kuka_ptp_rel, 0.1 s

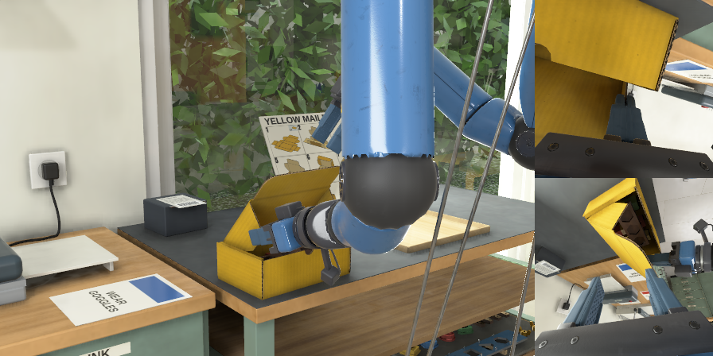R joints -9 -3 131 24 -103 -52, 438 -70 1125, 31 45 -84, -92 36 -15, 60. L joints -41 -21 95 -81 -42 100, 445 94 966, 95 5 -30, -8 99 -9, 2. Torso joints 845. Base. Camera -390 766 1283, 76 -63 -19, -64 -77 -1

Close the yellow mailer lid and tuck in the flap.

R: PTP_REL {A1 -2.91, A2 2.52, A3 -3.33, A4 -1.39, A5 -0.78, A6 -2.62}
L: PTP_REL {A1 -0.09, A2 0.00, A3 0.02, A4 0.02, A5 -0.10, A6 -0.01}
L: GRIP(0.3)
